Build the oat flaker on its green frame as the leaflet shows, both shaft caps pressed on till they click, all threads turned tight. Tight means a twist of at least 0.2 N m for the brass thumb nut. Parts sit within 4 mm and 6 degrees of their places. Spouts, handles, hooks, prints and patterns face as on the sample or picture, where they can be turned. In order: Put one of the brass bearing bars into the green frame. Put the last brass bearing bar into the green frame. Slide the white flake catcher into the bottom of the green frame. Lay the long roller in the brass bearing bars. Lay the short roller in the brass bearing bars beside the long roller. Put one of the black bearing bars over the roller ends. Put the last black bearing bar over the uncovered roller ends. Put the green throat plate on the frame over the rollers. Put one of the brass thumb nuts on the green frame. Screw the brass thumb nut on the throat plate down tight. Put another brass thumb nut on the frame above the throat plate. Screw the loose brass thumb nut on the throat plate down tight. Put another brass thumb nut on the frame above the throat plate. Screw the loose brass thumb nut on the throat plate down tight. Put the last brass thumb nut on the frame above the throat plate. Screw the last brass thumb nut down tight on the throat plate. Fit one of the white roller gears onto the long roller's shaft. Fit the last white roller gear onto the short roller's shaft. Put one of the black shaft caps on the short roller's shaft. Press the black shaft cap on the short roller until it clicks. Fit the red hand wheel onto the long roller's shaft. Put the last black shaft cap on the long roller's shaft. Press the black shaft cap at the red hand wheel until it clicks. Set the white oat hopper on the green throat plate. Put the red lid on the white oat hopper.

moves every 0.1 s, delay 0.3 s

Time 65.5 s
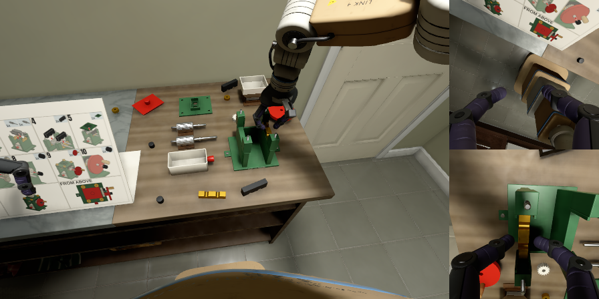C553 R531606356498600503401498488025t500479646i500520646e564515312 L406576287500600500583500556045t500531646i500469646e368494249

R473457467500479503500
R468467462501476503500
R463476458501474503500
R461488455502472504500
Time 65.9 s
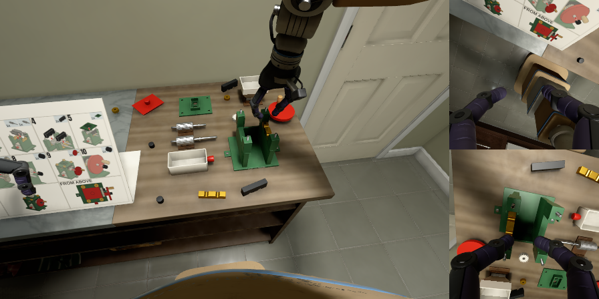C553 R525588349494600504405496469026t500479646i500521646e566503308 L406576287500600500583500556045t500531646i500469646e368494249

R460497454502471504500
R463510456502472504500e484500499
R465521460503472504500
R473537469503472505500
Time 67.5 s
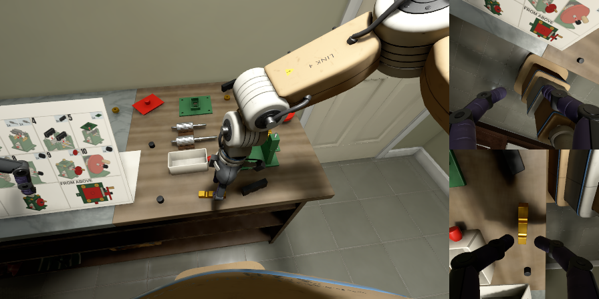C553 R491622314475597500497499400026t500479646i500521646e553521312 L406576287500600500583500556045t500531646i500469646e368494249

R497517499
R496523499
R496522499
R497518499
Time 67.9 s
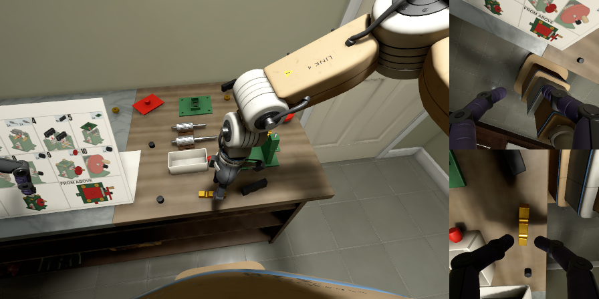C553 R491624314475597501496500400026t500479646i500521646e552522313 L406576287500600500583500556045t500531646i500469646e368494250

R498513499
R499507499
hold
hold
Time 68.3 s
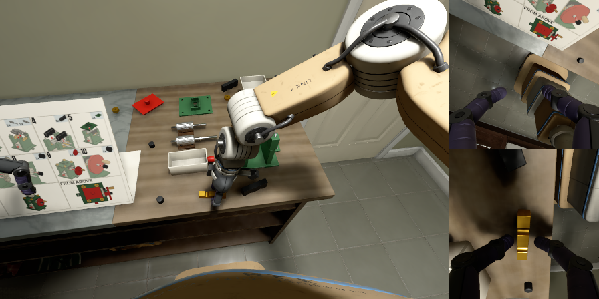C553 R489633314476597500496500400026t500479646i500521646e549530313 L406576287500600500583500556045t500531646i500469646e368494250

hold
Rt500505500i500495500
hold
Rt500505500
Rt500505500i500495500
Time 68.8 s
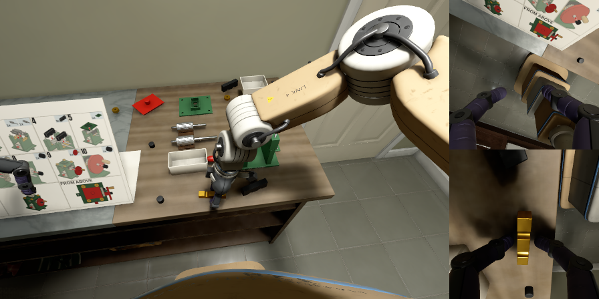C553 R488635314475597501496500400024t500480646i500520646e548532312 L406576287500600500583500556045t500531646i500469646e368494250

Rt500502500i500495500
Rt500499500i500495500
Rt500506498i500492497
Rt500519491i500476487
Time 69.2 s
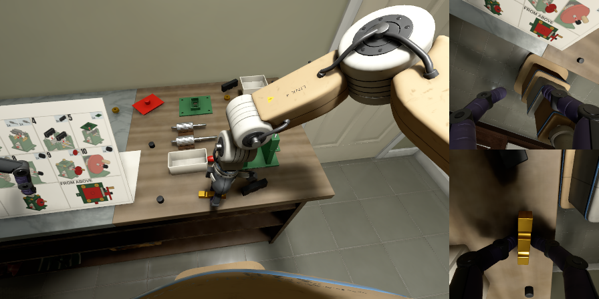C553 R488635315475597501496500400014t500485646i500515647e548532312 L406576287500600500583500556045t500531646i500469646e368494250

Rt500530484i500463476
Rt500531482i500460472
R501493499i500460472
R501483499500502500500
R504471505500507499500e504478500
R509461514499515498500e507470499
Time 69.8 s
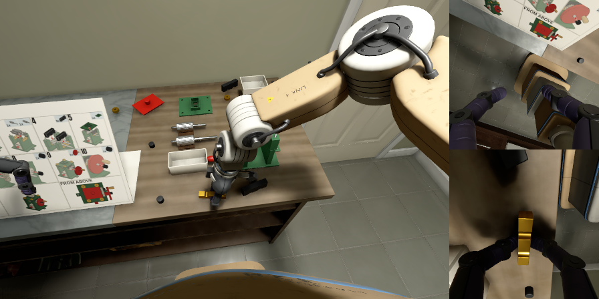C553 R489635314475597501496500400009t500487645i500513646e549531312 L406576287500600500583500556045t500531646i500469646e368494250

R514456522499524497500
R517454526499531497500
R518455528499534497500
R517457527499535498500
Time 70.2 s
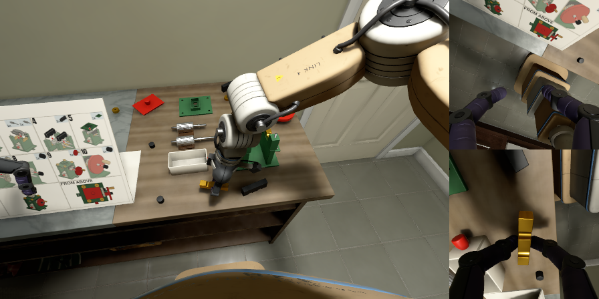C553 R491623318478597503481499402009t500487645i500513646e551524312 L406576287500600500583500556045t500531646i500469646e368494250

R516458527500537499500
R516459526501537499500
R518461529502537499500
R521466533503535500500
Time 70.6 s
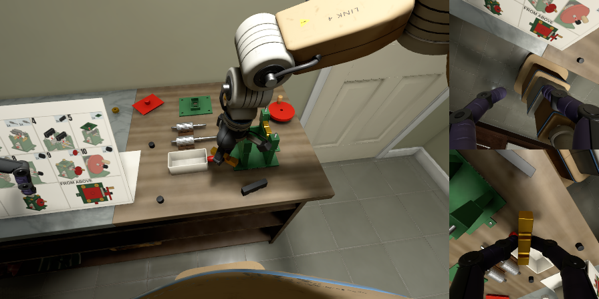C553 R499603332485598513432499427009t500487645i500513646e557511311 L406576287500600500583500556045t500531646i500469646e368494249

R522482535503532501500e500495498
R521506533503527502500e498509503
R516520526503519501500
R510522515502510501500
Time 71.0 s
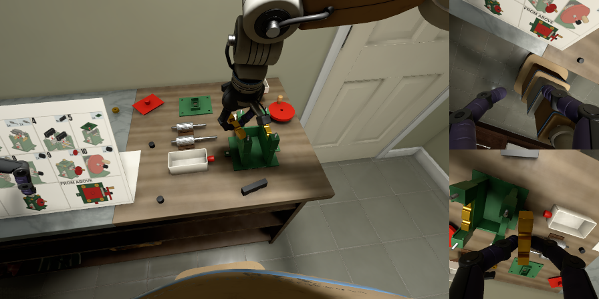C553 R506590344493598520406501465009t500487645i500513646e558506309 L406576287500600500583500556045t500531646i500469646e368494250

R505515505502504500500
R503506500
hold
hold
